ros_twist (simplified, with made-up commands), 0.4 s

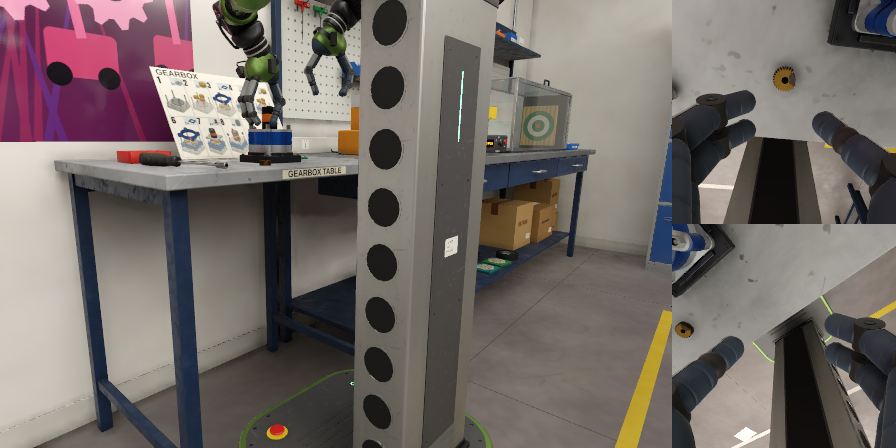R 278 -165 1042, -1 -1 -100, -49 -87 1, 57, tips 0 -38 146, 12 36 146, -12 37 147. L 318 22 961, 0 0 -100, 3 -100 0, 40, tips 0 29 145, 12 -28 146, -12 -28 147. Base. Camera -520 670 918, 66 -72 -20, -73 -68 1

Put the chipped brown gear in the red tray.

right_twist: {linear: {x: 0.000, y: 0.000, z: 0.001}, angular: {x: 0.00, y: -0.01, z: 0.00}}
right_gripper: {position: 0.060}
right_thumb: {thumb_x: 0.000, thumb_y: 0.000, thumb_z: 0.000}
right_index: {index_x: 0.000, index_y: 0.000, index_z: 0.000}
right_middle: {middle_x: 0.000, middle_y: 0.003, middle_z: -0.001}
left_twist: {linear: {x: 0.002, y: -0.001, z: -0.092}, angular: {x: 0.01, y: 0.01, z: 0.00}}
left_gripper: {position: 0.040}
left_thumb: {thumb_x: 0.000, thumb_y: 0.000, thumb_z: 0.000}
left_index: {index_x: 0.000, index_y: 0.000, index_z: 0.000}
left_middle: {middle_x: 0.000, middle_y: 0.000, middle_z: 0.000}
cmd_vel: {linear: {x: 0.000, y: 0.000}, angular: {z: 0.000}}
